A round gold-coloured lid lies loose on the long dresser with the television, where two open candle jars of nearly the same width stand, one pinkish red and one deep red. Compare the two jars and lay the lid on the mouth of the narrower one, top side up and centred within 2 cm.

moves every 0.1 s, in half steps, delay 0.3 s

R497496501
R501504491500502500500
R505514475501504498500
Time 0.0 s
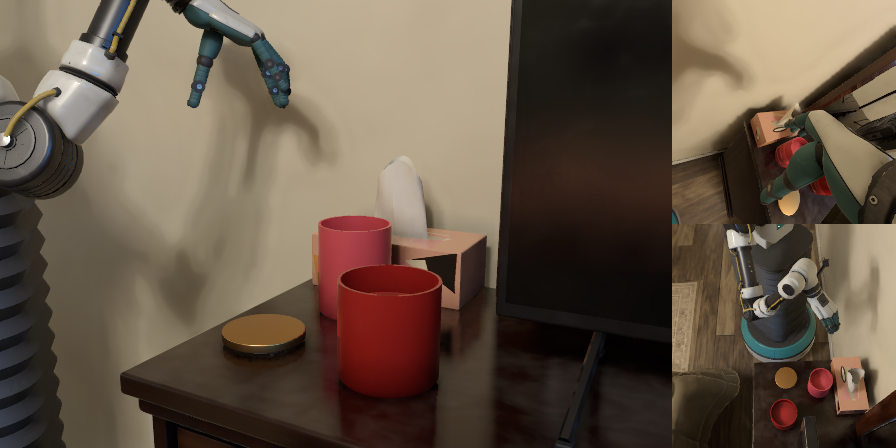C513 R466511486500600500597500525096t515488623i521606624m504606625r487607622l472604602e413523439

R510528451504508498500
R513540431507514497500
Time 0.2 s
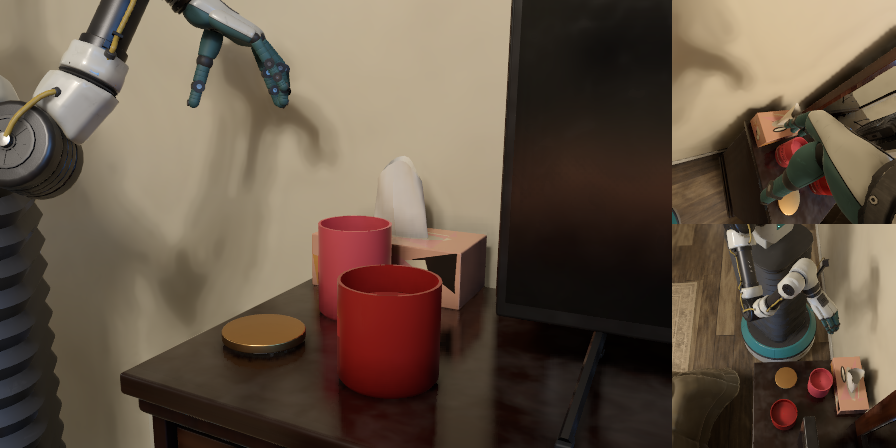C513 R466511486500600501597500525096t515488623i521606624m504606625r487607622l472604602e413523439

R519548420509520497500
R519552416511524498500
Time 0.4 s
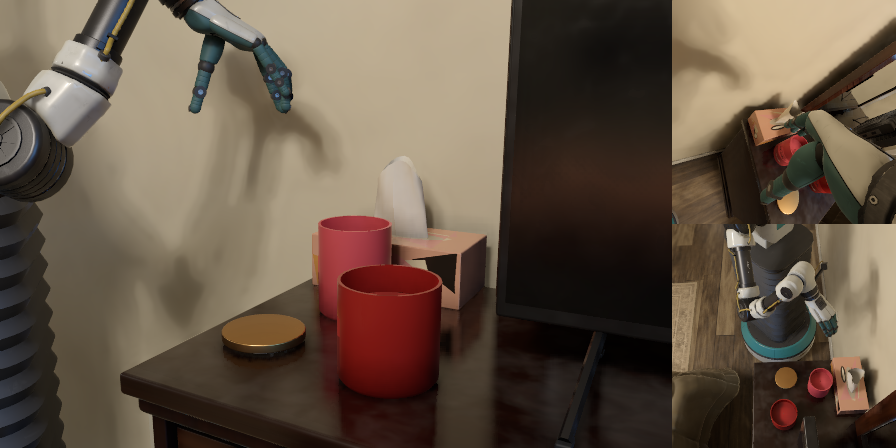C513 R467514482501600501597499523096t515488623i521606624m504606625r487607622l472604602e412523435

R520552414512526496500
R519552416512526496500
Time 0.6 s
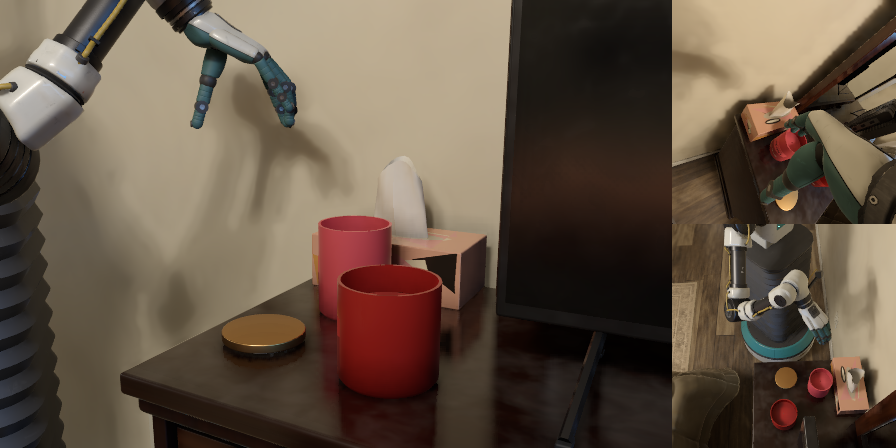C513 R469519474502600504598498517096t515488623i521606624m504606625r487607622l472604602e407521424

R518556418512526496500
R519560420512528496500
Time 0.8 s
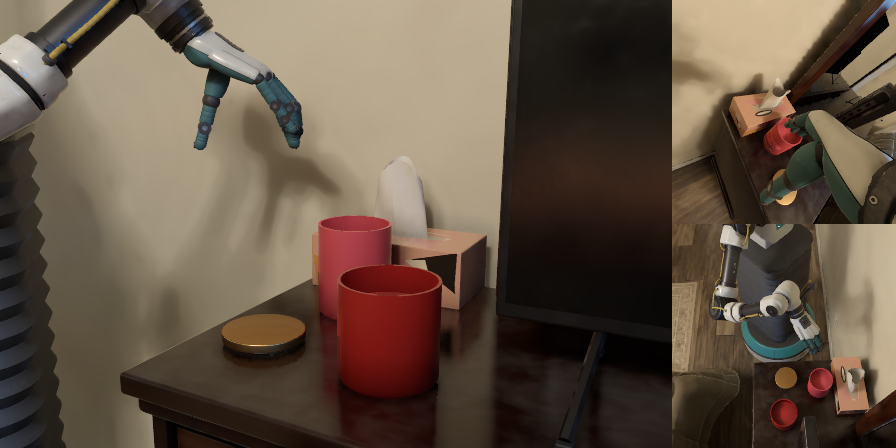C513 R472525465503600508600497508096t515488623i521606624m504606625r487607622l472604602e400517412

R520566426512528496500
R517572434512526496500
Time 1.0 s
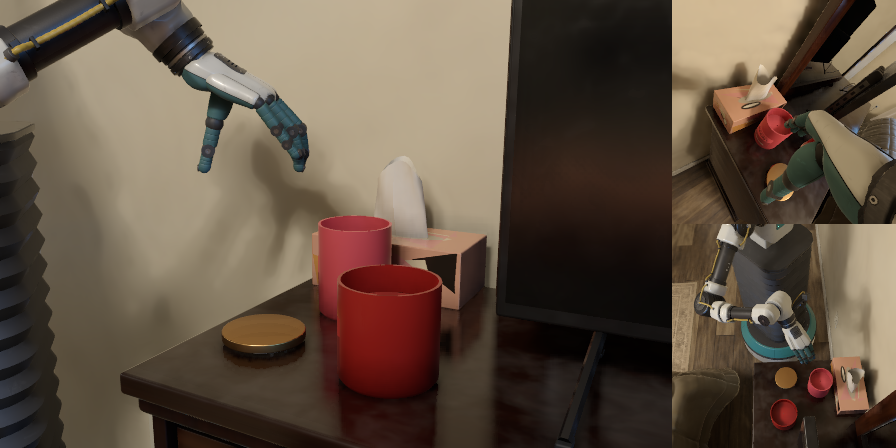C513 R474531456505599512600495498096t515488623i521606624m504606625r487607622l472604602e393511402

R513578446511522495500
R510580458508518496500
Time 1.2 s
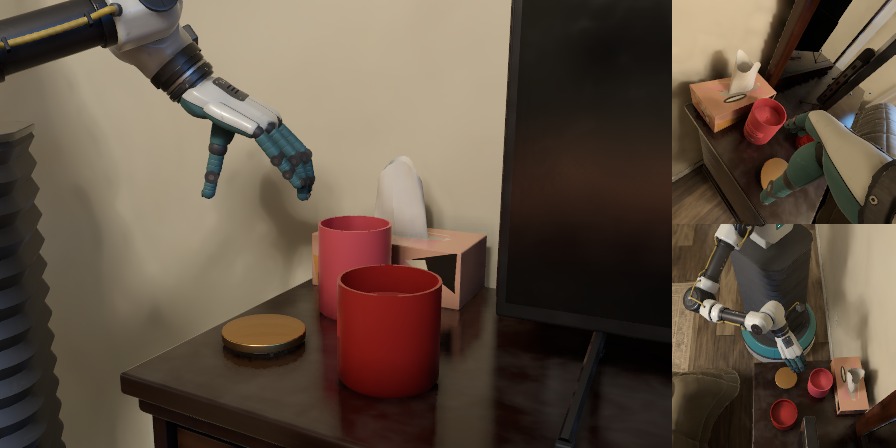C513 R477538447507598516599495488096t515488623i521606624m504606625r487607622l472604602e388505395

R505574472507514497500
R502556487503510499500
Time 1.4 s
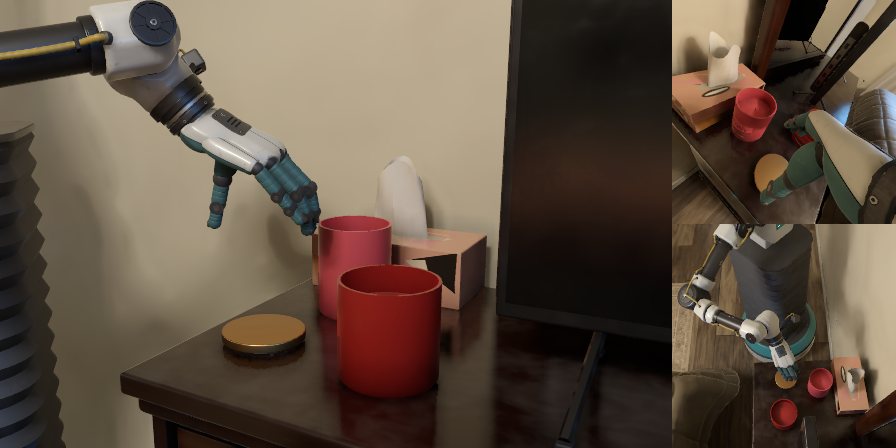C513 R479546440510597520597494478096t515488623i521606624m504606625r487607622l472604602e384503392

R499532497
hold
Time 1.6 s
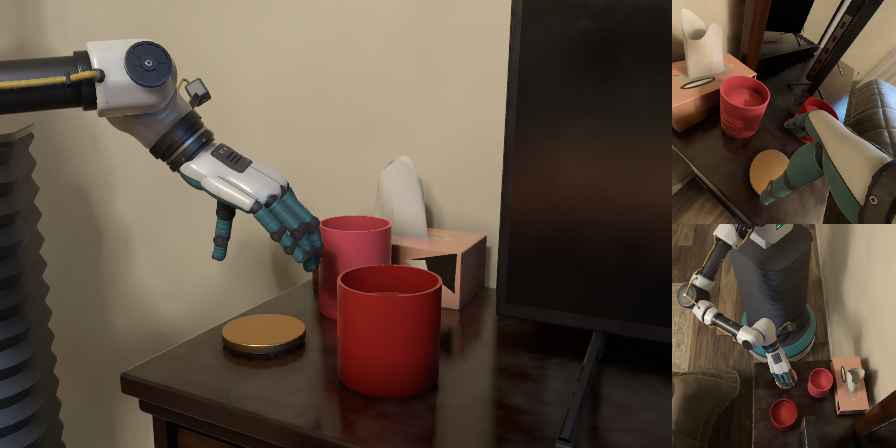C513 R480555436512597522596494472096t515488623i521606624m504606625r487607622l472604602e381505392

hold
R499496502501500498500
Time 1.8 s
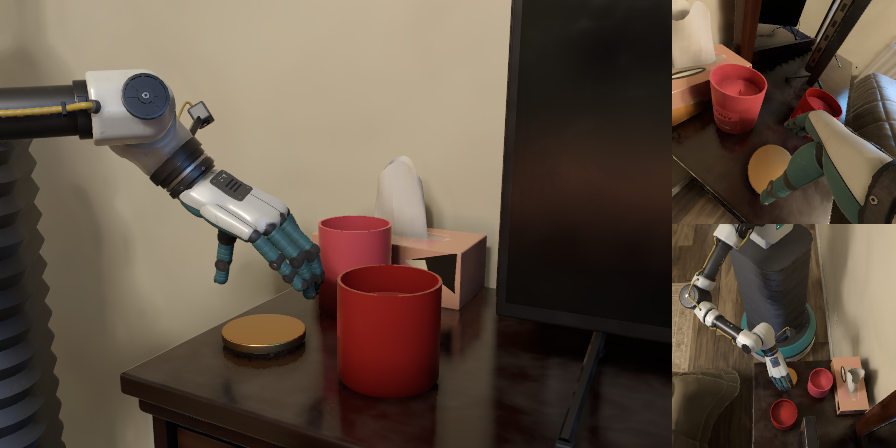C513 R480560435513596523595494470096t515488623i521606624m504606625r487607622l472604602e380508393

hold
Rt501493497i501506497m500505499r499507498l498505497
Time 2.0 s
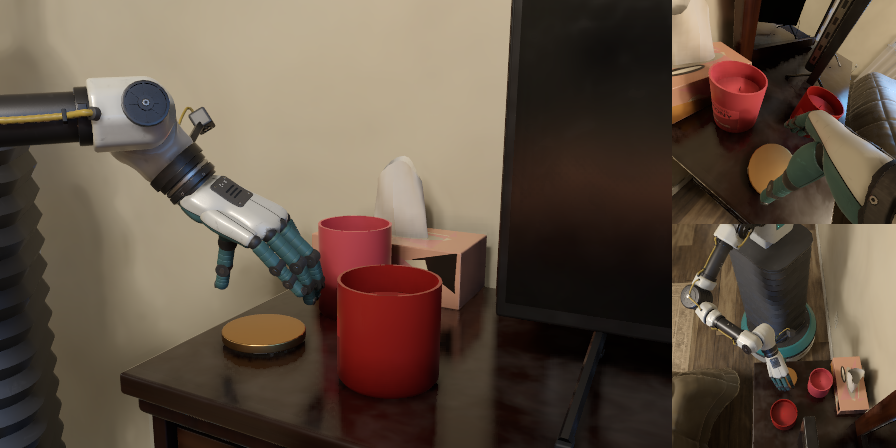C513 R480561435513597523595494469096t515488623i521606624m504606625r487607622l472604602e380510394

Rt501488495
hold
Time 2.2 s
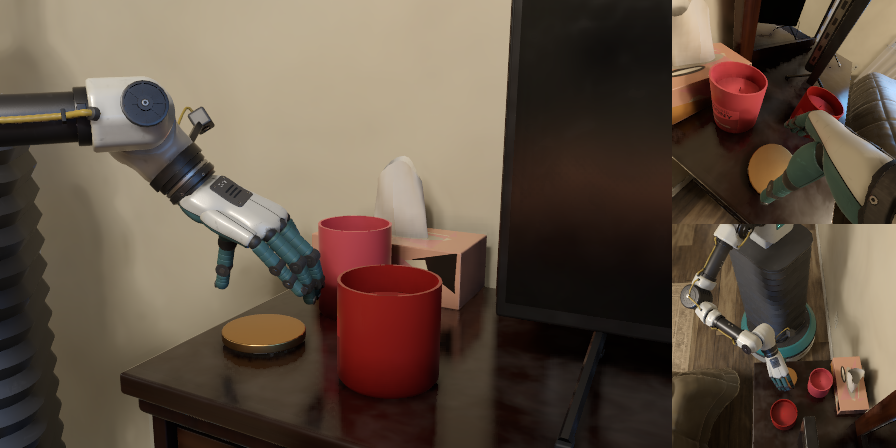C513 R480561435514596523595494469096t515488623i521606624m504606625r487607622l472604602e380509394

hold
hold
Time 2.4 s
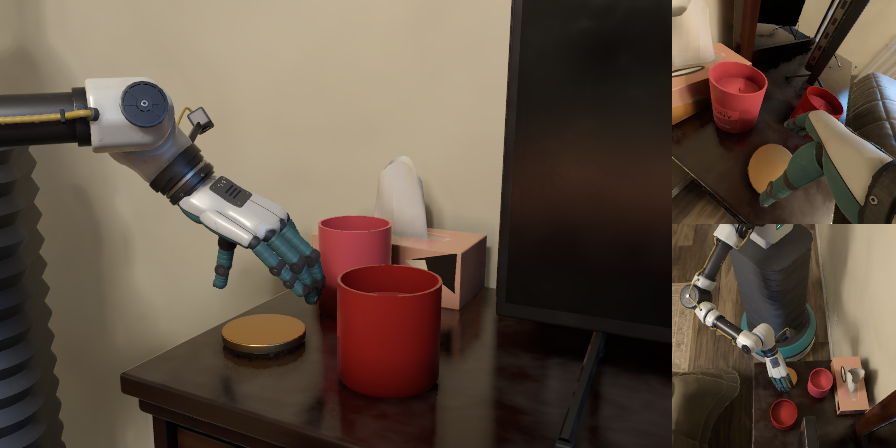C513 R480561435514596523595494469096t516484621i521607624m504609625r487611621l471607601e379509394

hold
hold
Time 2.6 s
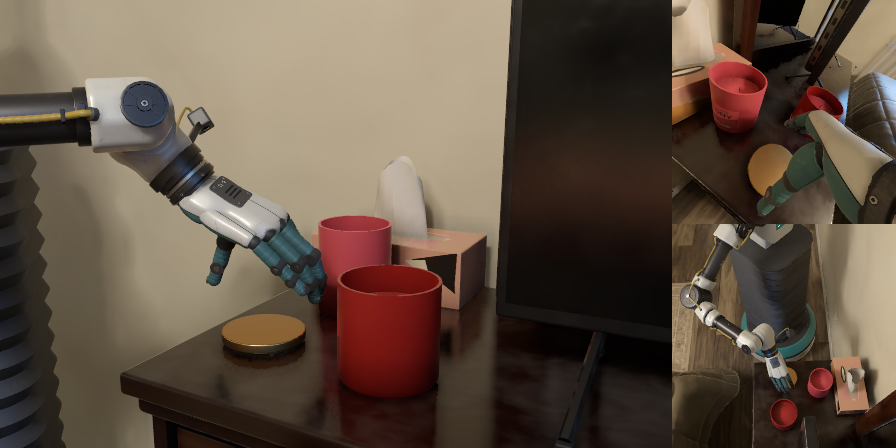C513 R480561435514596523595494469096t516477619i522607623m504611624r487613620l470609599e379509394

hold
hold
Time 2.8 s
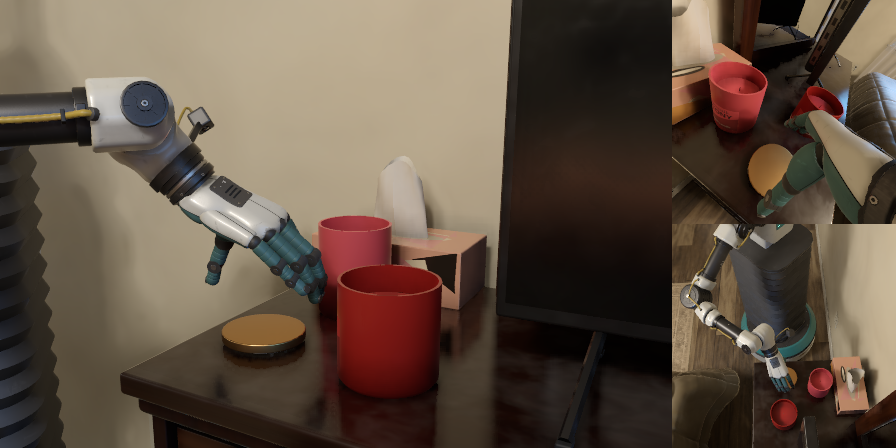C513 R480561435514596523595494469096t516476618i522607623m504611624r487613620l470609599e379509394

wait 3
R498496503
R498494503
hold
hold
R501500503
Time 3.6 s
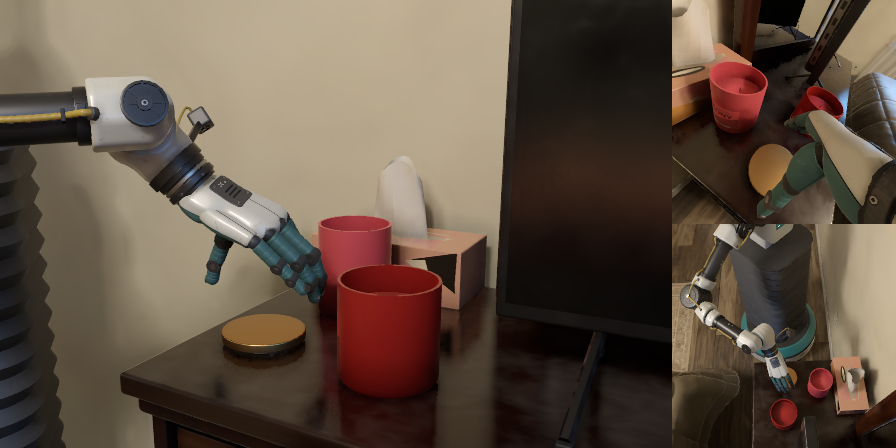C513 R480561435514596523595494469096t516476618i522608623m504611624r487613620l470609599e379509394

R499518504
R499538504
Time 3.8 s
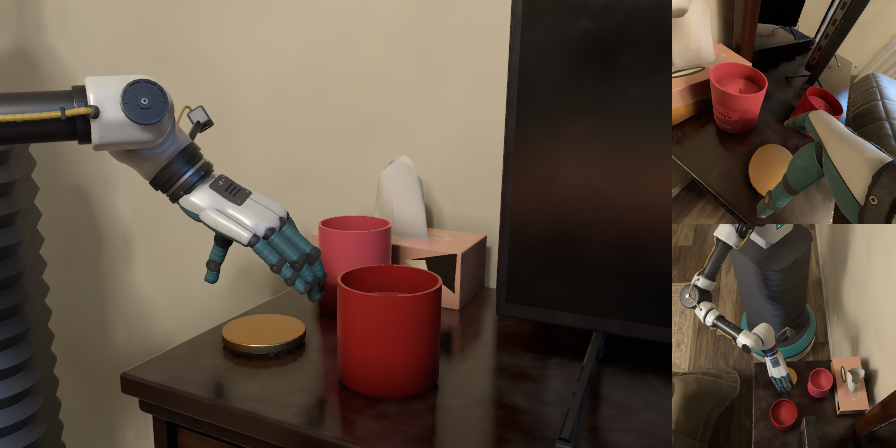C513 R480561435514596523595494469096t516476618i522608623m504611624r487613620l470609599e379509394

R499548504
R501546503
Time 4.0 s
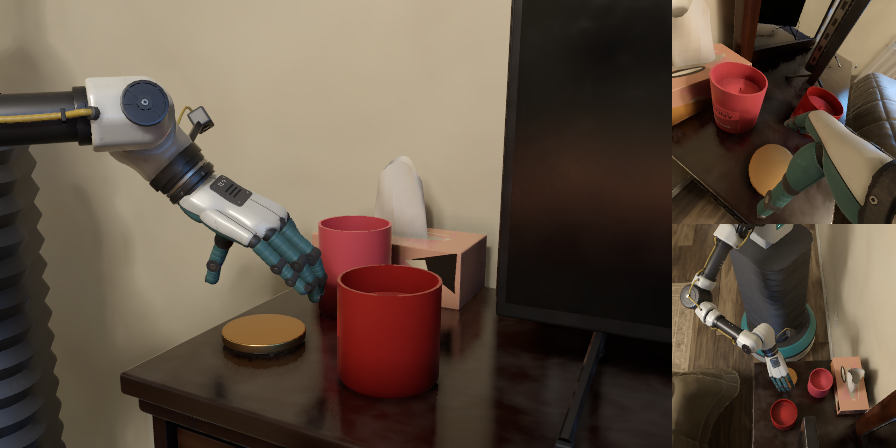C513 R480561435514596523595494470096t516476618i522608623m504611624r487614620l470609599e380509394

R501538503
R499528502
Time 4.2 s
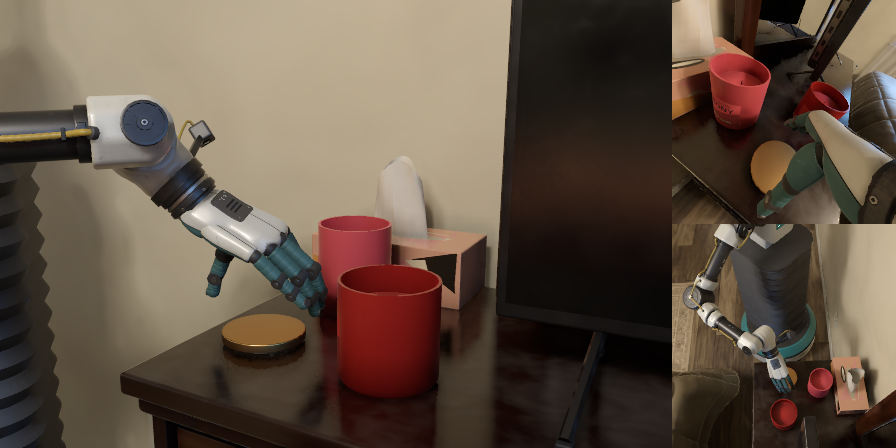C513 R480566436514596523595494469096t516476618i522608623m504611624r487614620l470609599e379513396

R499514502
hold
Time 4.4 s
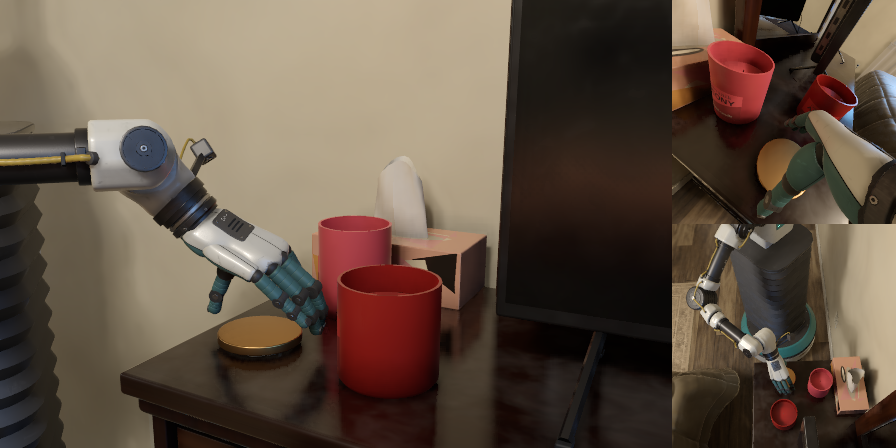C513 R480572436514596523595494469096t516476618i522608623m504611624r487614620l470609599e378516398

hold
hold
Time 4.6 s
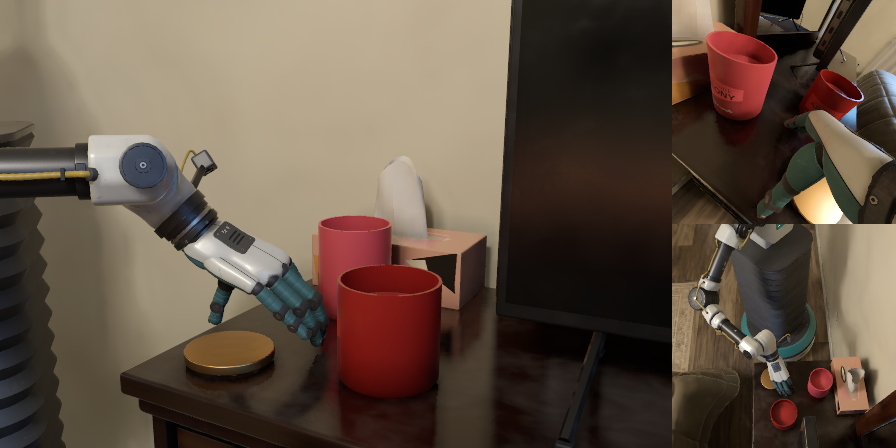C513 R480574436514596523595494469096t516476618i522608623m504611624r487614620l470609599e377519400

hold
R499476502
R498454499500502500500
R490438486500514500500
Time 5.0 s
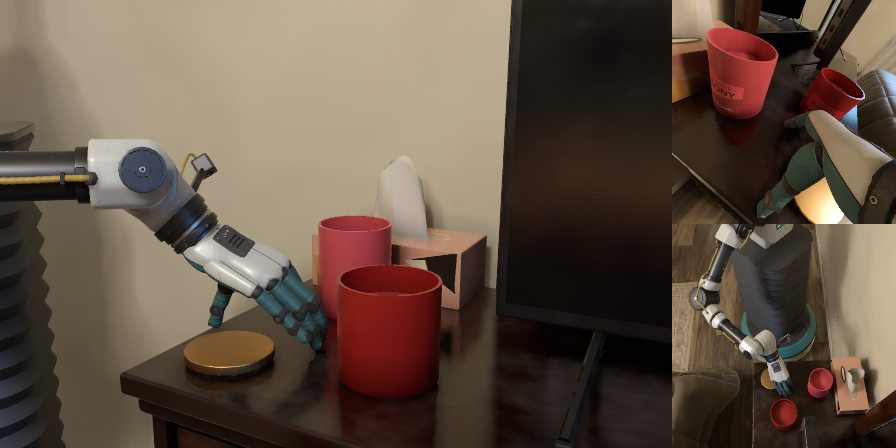C513 R480575436514596523595494469096t516476618i522608623m504611624r487614620l470609599e377519400

R479438471500528500500
R470460452500540500500
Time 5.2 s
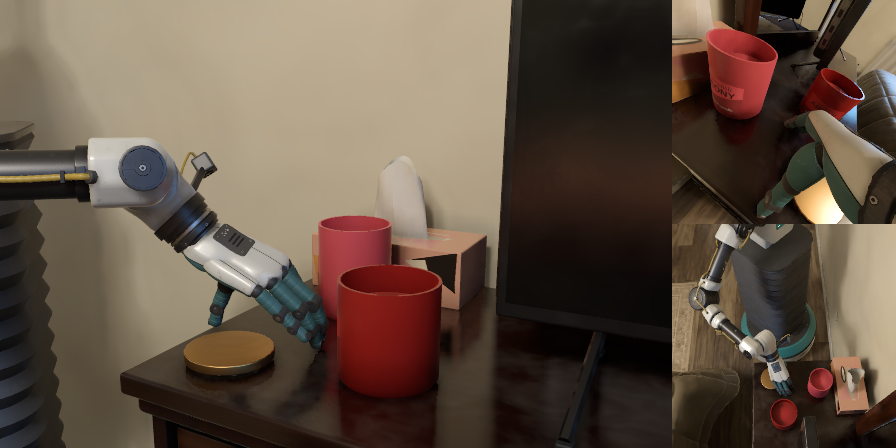C513 R480573436514596523595494469096t516476618i522608623m504611624r487614620l470609599e377518400

R467488443500544500500
R470518452500536500500
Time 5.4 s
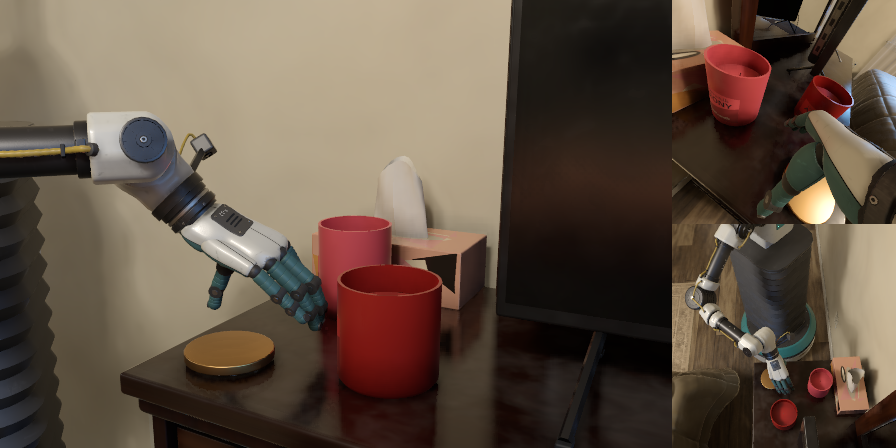C513 R480567434515596523594494465096t516476618i522608623m504611624r487614620l470609599e378513396

R480536469499522502500
R490540486499510502500
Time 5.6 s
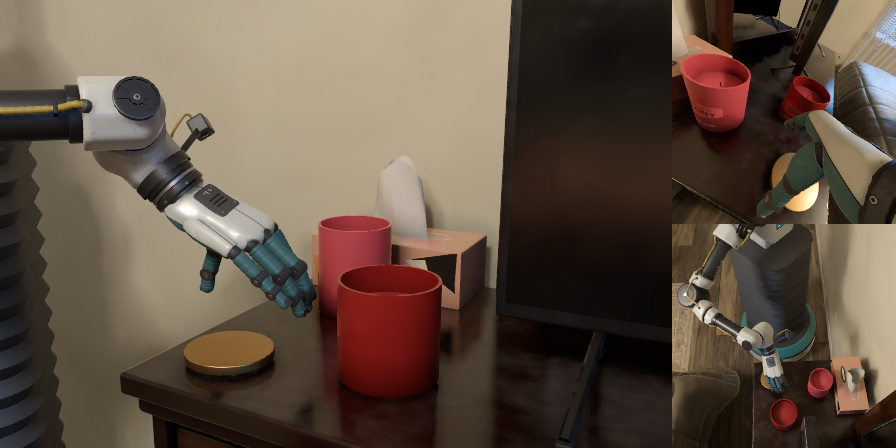C513 R477562429518596520588494453096t516476618i522608623m504611624r487614620l470609599e378505391

R498534496
R499530502
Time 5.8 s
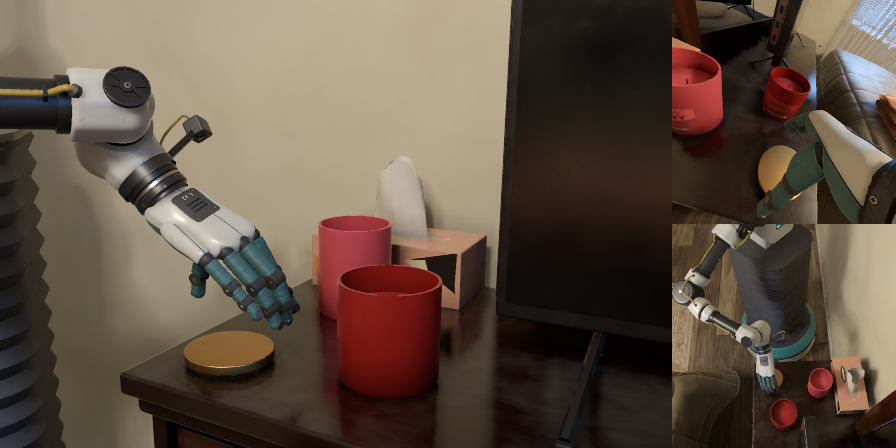C513 R474564424521596518580493441096t516476618i522608623m504611624r487614620l470609599e377502389

R499526502
R499514502
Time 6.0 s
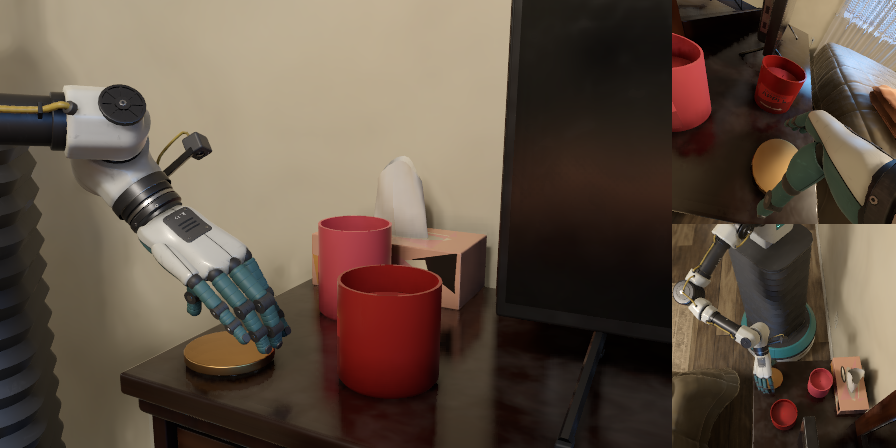C513 R473569421521596517578494437096t516476618i522608623m504611624r487614620l470609599e375505390

hold
R501498503
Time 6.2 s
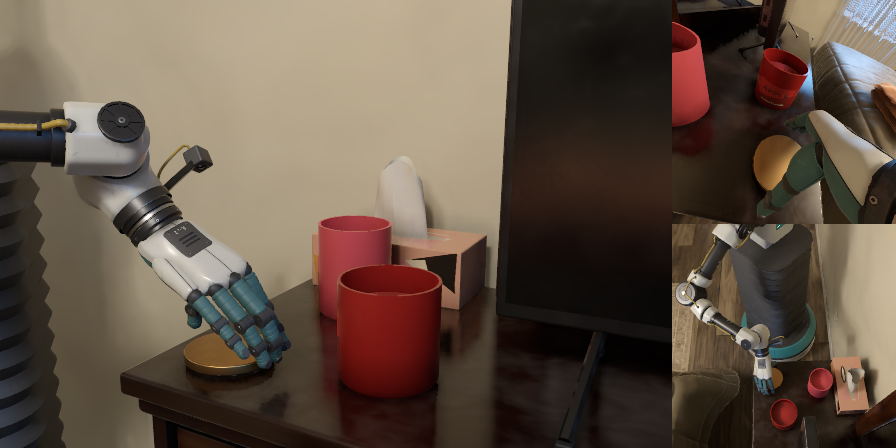C513 R473572421521596516578494437096t516476618i522608623m504611624r487614620l470609599e374508392

hold
Rt500501501m500491501r501492502
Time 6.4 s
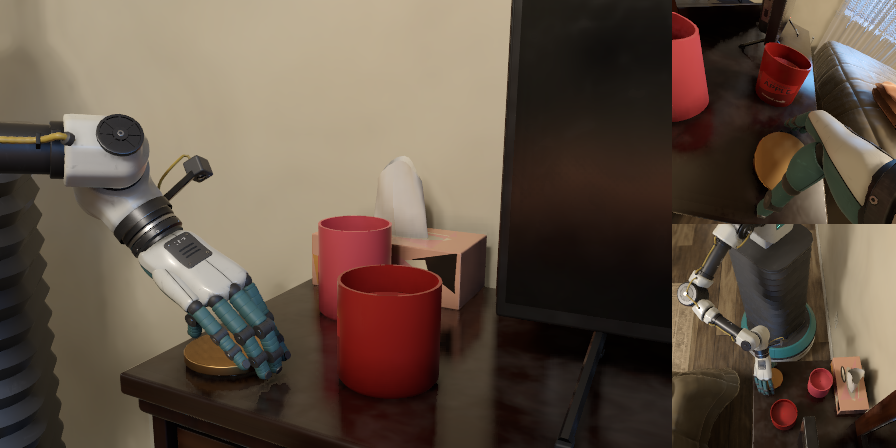C513 R473574421521596516578494437096t516476618i522608623m504611624r487614620l470609599e374510393

Rt499511504m500484502r500487504
Rt498519505m500484501r500485504
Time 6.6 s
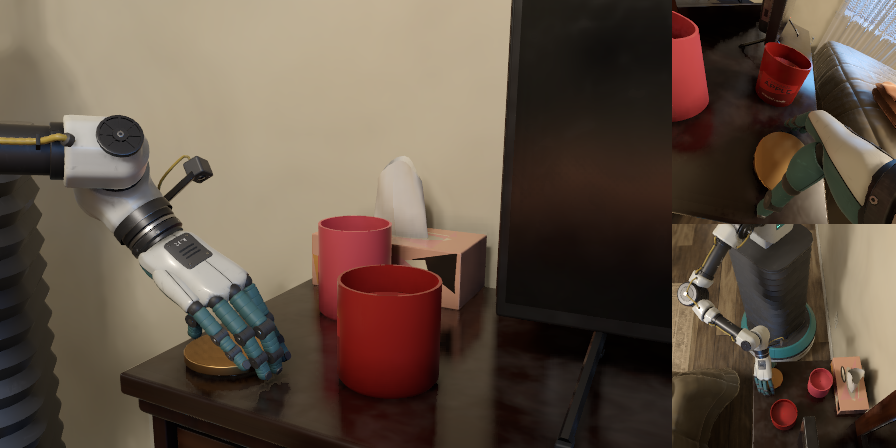C513 R473575421521596516578494437096t516476618i522608623m504611624r487614620l470609599e374510393

Rt498520504m500485500r500488502
Rt499515502m500485499r500492500
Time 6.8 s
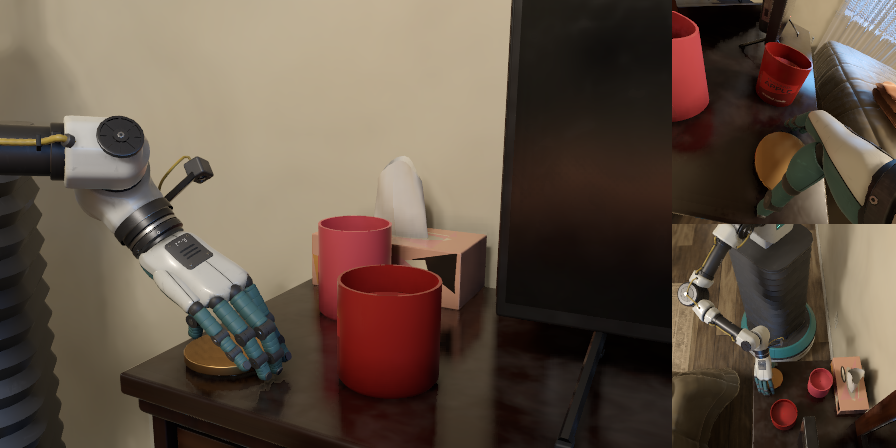C513 R473575421521596516578494437096t516477619i522608623m504609625r487611620l470609599e374510393

Rt498514502r500493500
Rt495514502r500491500
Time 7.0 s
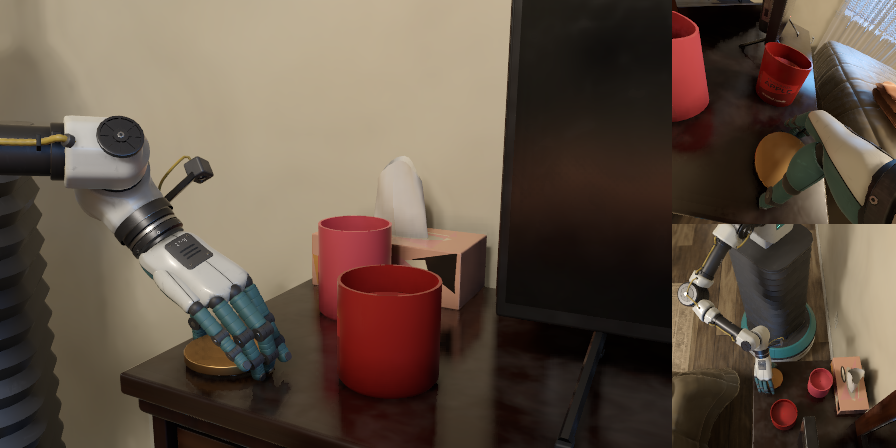C513 R473575421521596516578494437096t515487622i522608623m504597626r487601623l470609599e374510393

Rt493515502r501490500
Rt492516502r501489500
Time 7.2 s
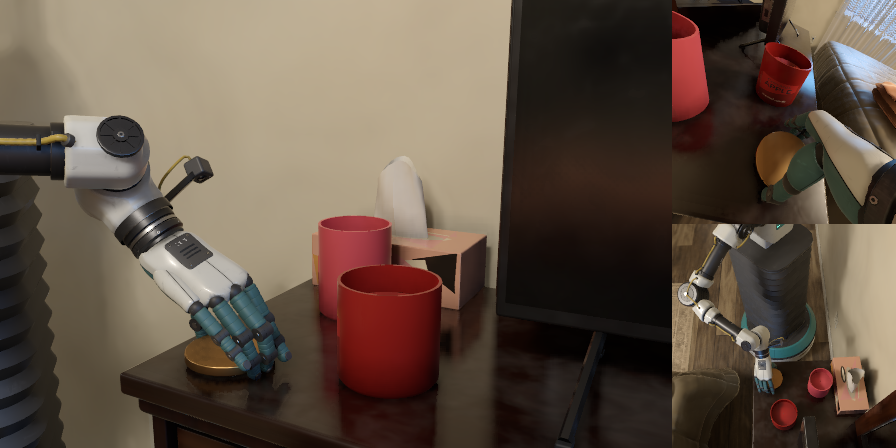C513 R473575421521596516578494437096t515490622i522608623m504597626r487595624l470609599e374510393

Rt493517502r501487500
Rt495518502
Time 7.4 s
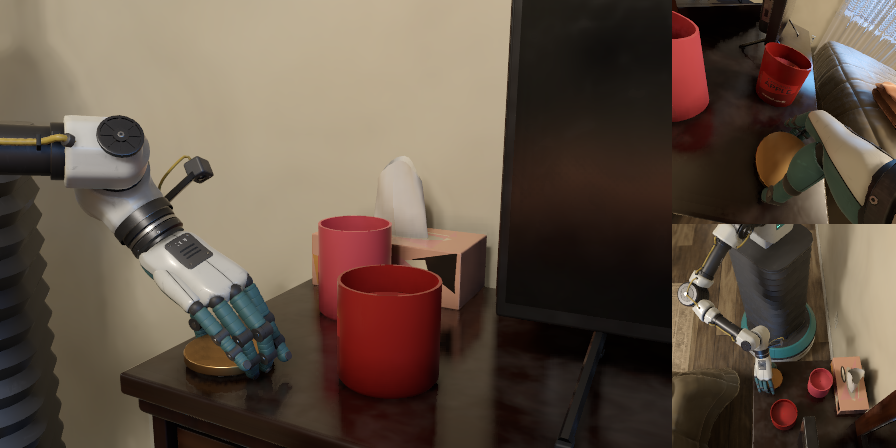C513 R473575421521596516578494437096t513489622i522608623m503595626r487593623l470609599e374510393

hold
hold
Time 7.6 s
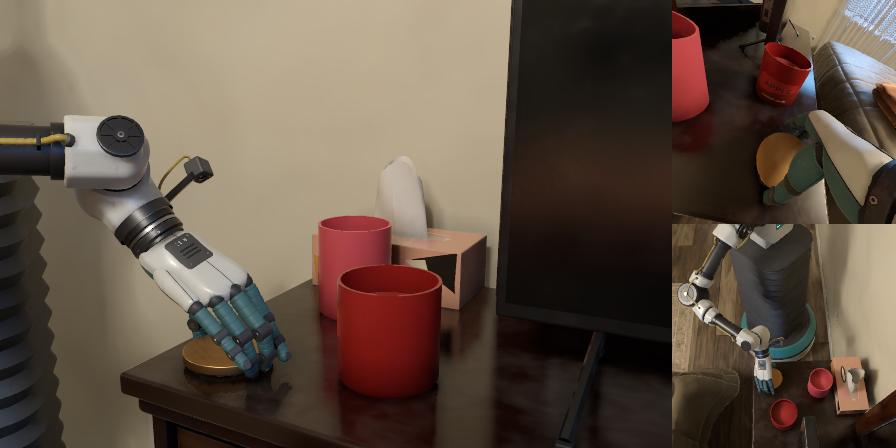C513 R473575421521596516578494437096t510489622i522608623m503595626r487593623l470609599e374510393

R499484502
R501470503
R504452508
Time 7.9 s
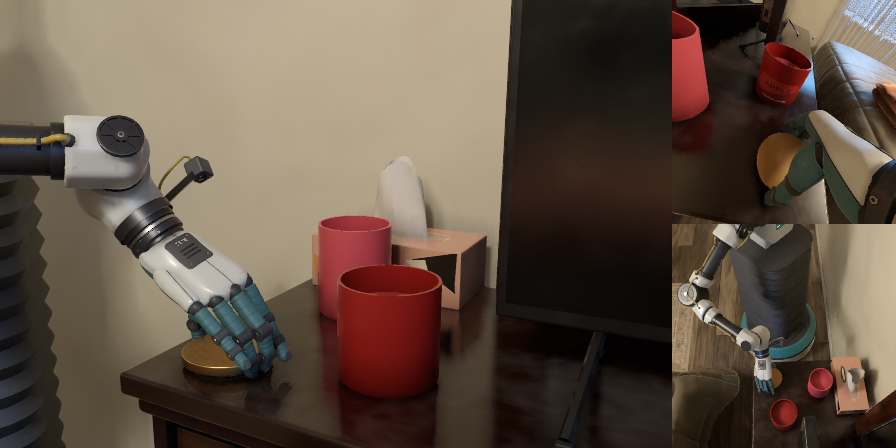C513 R473575421521596516578494437096t509489622i522608623m503595626r487593623l470609599e374510393

R510438514500498500500
R517432521500494500500
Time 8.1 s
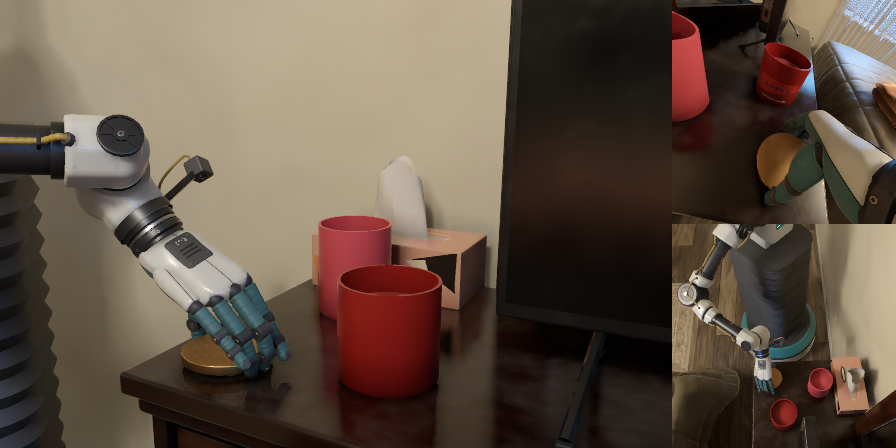C513 R473574421521596516578494437096t509489622i522608623m503595626r487593623l470609599e374509392

R519434525500490500500
R517446521500492500500
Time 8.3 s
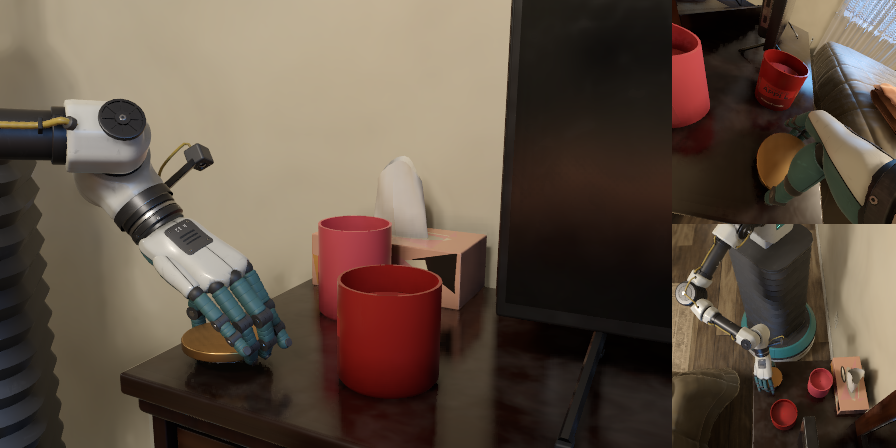C513 R473569422521596516578494437096t509489622i522608623m503595626r487593623l470609599e375506391

R511462515500494500500
R506480509500496500500
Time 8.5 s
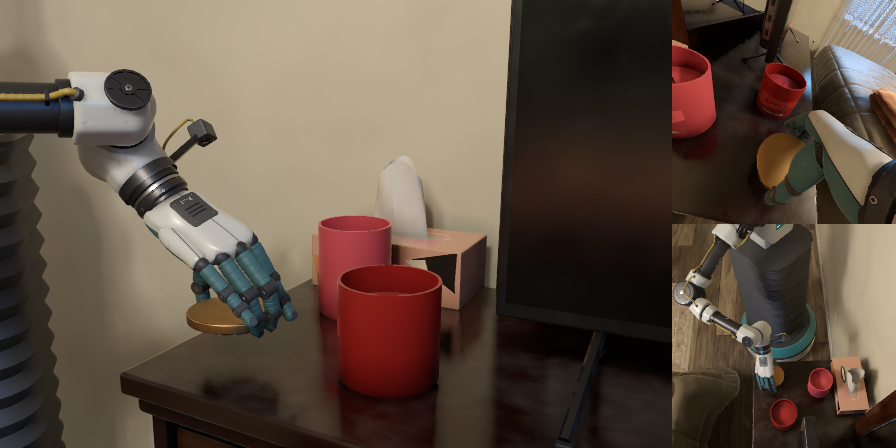C513 R475562424521596517579494439096t509489622i522608623m503595626r487593623l470609599e378503390

hold
hold
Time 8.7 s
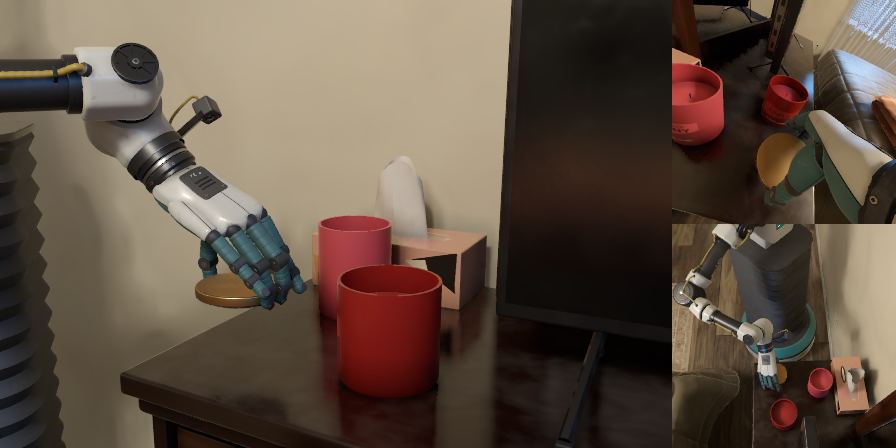C513 R477557426520596518581494441096t509489622i522608623m503595626r487593623l470609599e379501390

hold
R506482512500498500500
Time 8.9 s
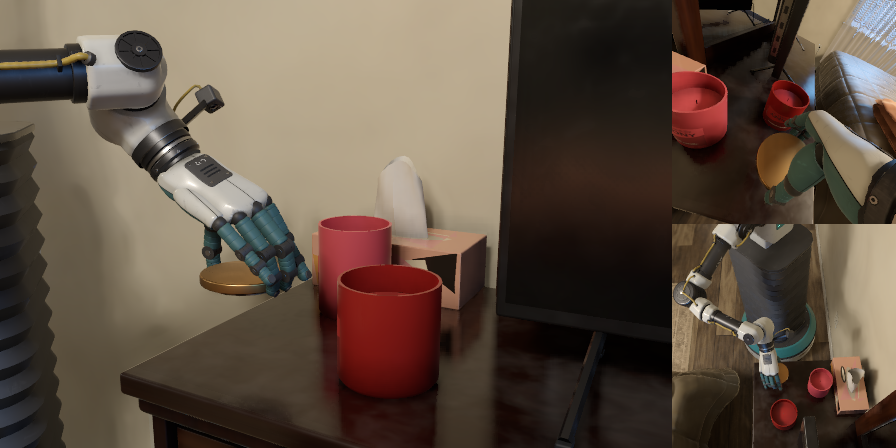C513 R478554427520596518582494443096t509489622i522608623m503595626r487593623l470609599e380501390

R517462521500494500500
R529444535500486500500
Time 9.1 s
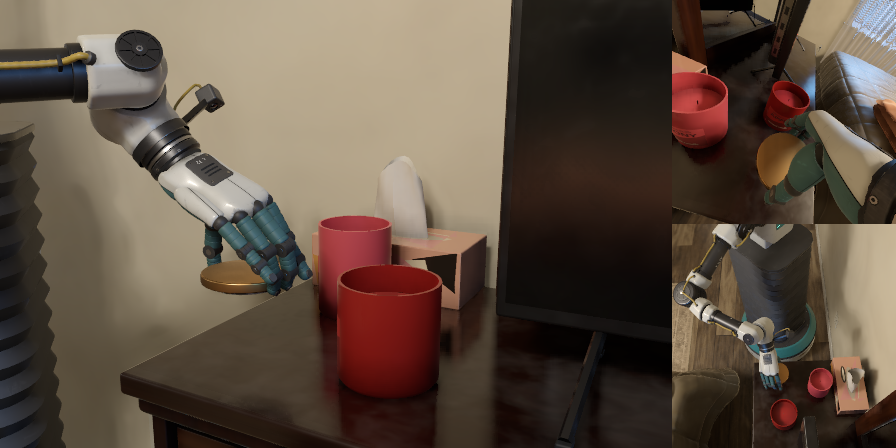C513 R478554427520596518582494443096t510489622i522608623m503595626r487593623l470609599e380501390

R540434545500480500500t501517502
R547434555501476498500t501516502
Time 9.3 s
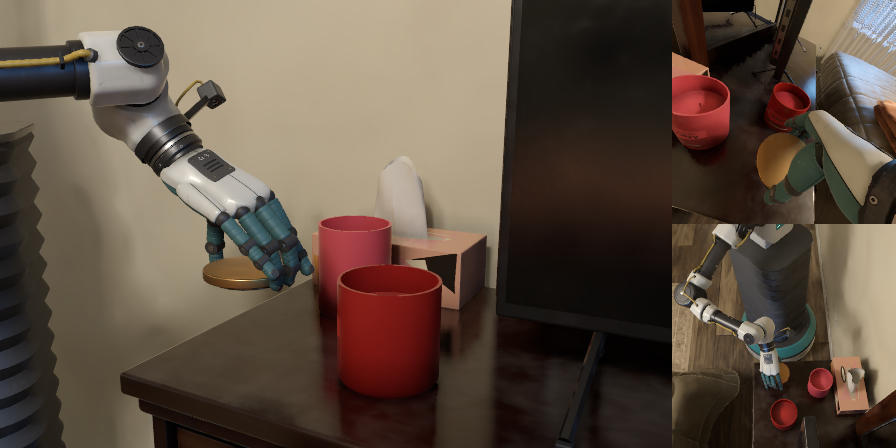C513 R479552428520596518582494444096t510489622i522608623m503595626r487593623l470609599e381501390

R553440561501474498500t498516501
R558452567501472498500t491515501
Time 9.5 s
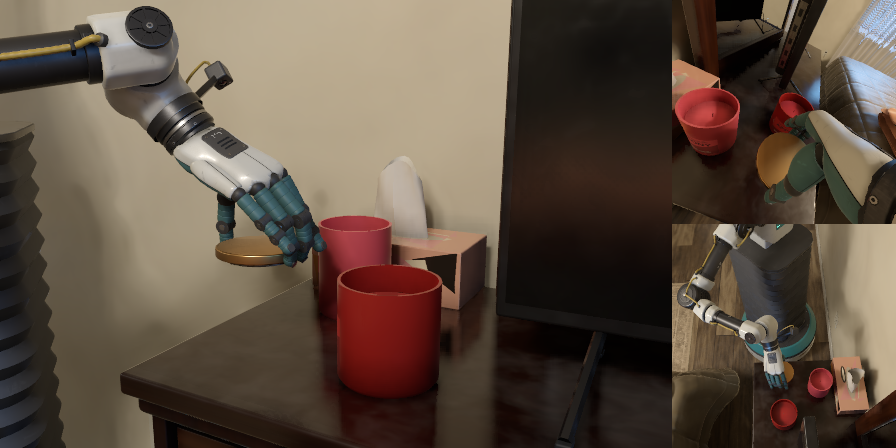C513 R482546432518596519586494449096t510490623i522609623m503596626r487593623l470609599e383503392

R563466571500474500500t487514500
R565484574500478500500t485515499
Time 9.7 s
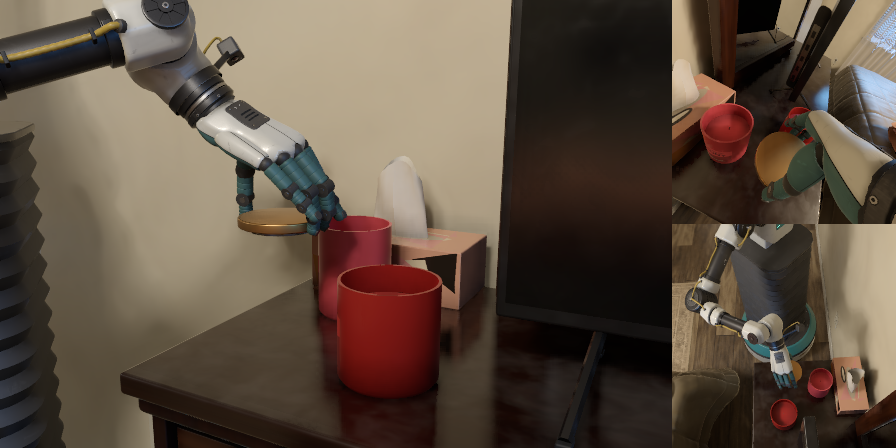C513 R487540438517596521590494457096t515491623i522609623m503596626r487593623l470609599e388507396

R562502572501484498500
R548522560501492498500
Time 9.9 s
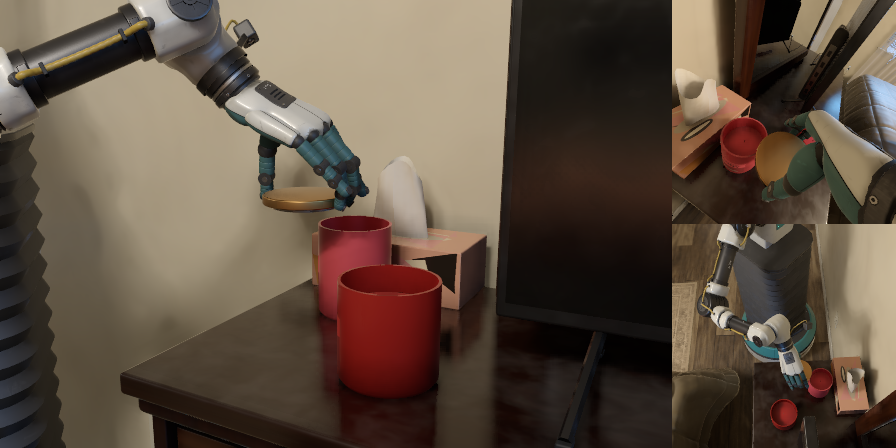C513 R494535445514596524594494466096t513490623i522609623m503597626r486593623l470609599e394513404

R532534542
R515534520
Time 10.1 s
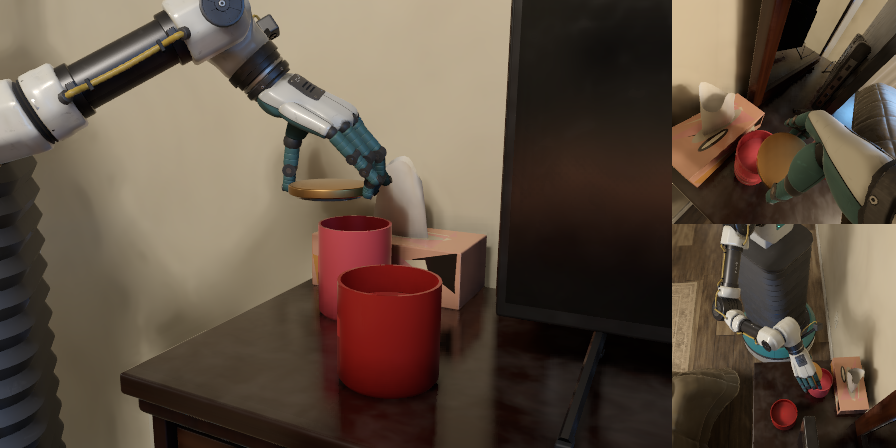C513 R501534453512596525596495474096t507491622i522609623m503597626r486595623l470609599e402517414

R503524507
R497510501
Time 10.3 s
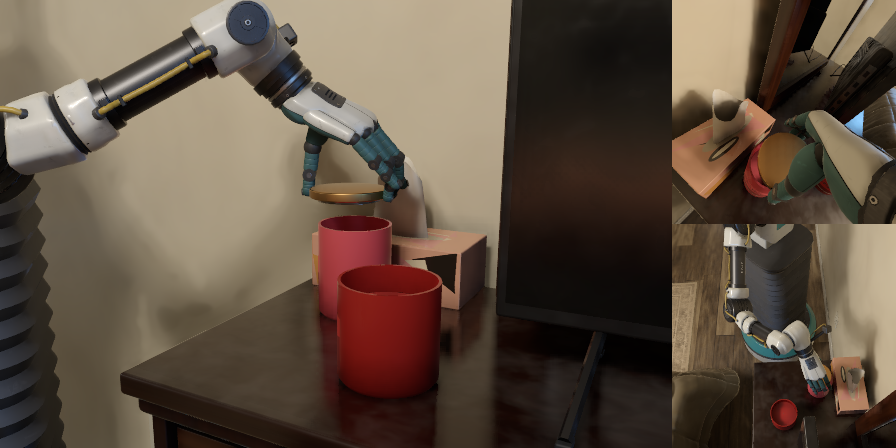C513 R506538459511596526597495476096t505491622i522609623m503597626r486595623l470609599e407521423

hold
R499496502
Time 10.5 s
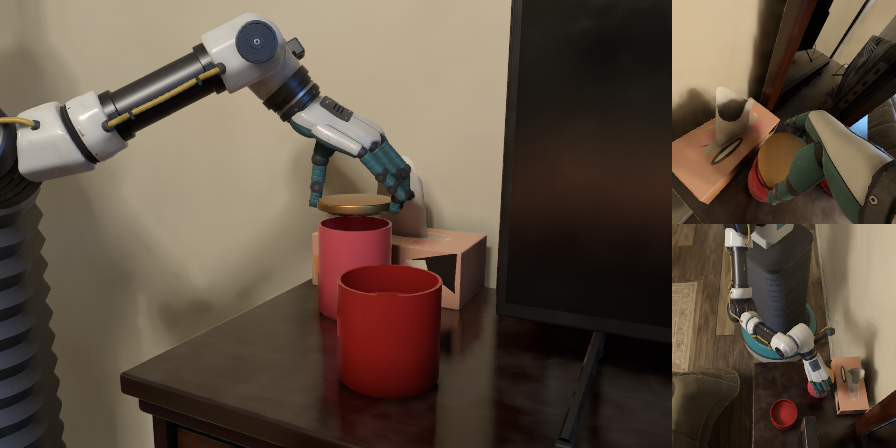C513 R508541461512596525597495476096t505491622i522609623m503597626r486595623l470609599e407522427

hold
hold
